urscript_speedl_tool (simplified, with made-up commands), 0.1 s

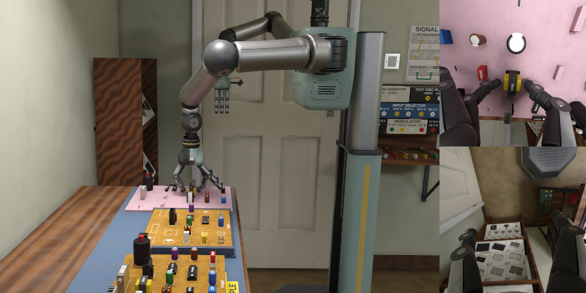R 12 215 1995, 0 100 0, 0 0 -100, 126, tips 0 -75 145, 23 74 147, 0 74 147, -23 74 147. L -94 439 1478, 0 100 0, -100 0 -1, 40, tips 0 29 145, 23 -102 130, 0 -28 146, -23 -103 129. Base. Camera 1237, 0 19 98, 100 -1 0

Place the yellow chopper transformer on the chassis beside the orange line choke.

right: speedl(in_tool([0.000, 0.000, 0.000, 0.00, 0.00, 0.00]), a=5)
right: rq_move(0)
right: set_thumb([0.000, 0.000, 0.000])
right: set_index([0.000, 0.000, 0.000])
right: set_middle([0.000, 0.000, 0.000])
right: set_ring([0.000, 0.000, 0.000])
left: speedl(in_tool([0.000, 0.000, 0.000, 0.00, 0.00, 0.00]), a=5)
left: rq_move(193)
left: set_thumb([0.000, -0.010, 0.000])
left: set_index([0.000, 0.000, 0.000])
left: set_middle([0.000, 0.000, 0.000])
left: set_ring([0.000, 0.000, 0.000])
set_base([0.000, 0.000, 0.00])
